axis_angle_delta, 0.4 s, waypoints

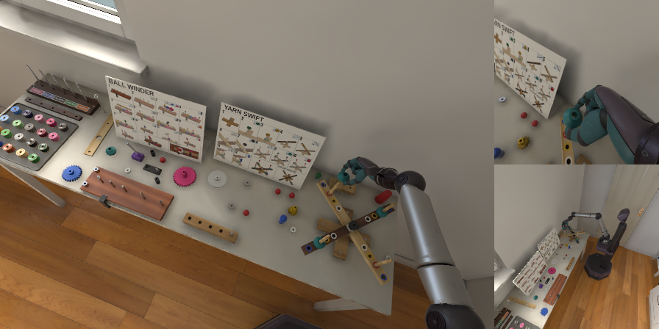R 689 170 246, -10 37 -92, 96 26 0, 25, tips 17 19 124, 15 74 125, 6 44 66, -10 42 59, -22 40 54. Base. Camera 120 439 1058, 50 9 -86, 33 -94 10

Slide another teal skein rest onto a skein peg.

position: 0.9 -3.1 -2.8; rotation: 0.20 0.97 0.10 0.1; gripper: 1.1; thumb: 0.0 0.6 -0.1; index: 0.1 -0.6 -0.1; middle: 0.0 0.0 0.0; ring: 0.0 0.0 0.0; little: 0.1 0.0 0.1
base: 0.0 0.0 0.0
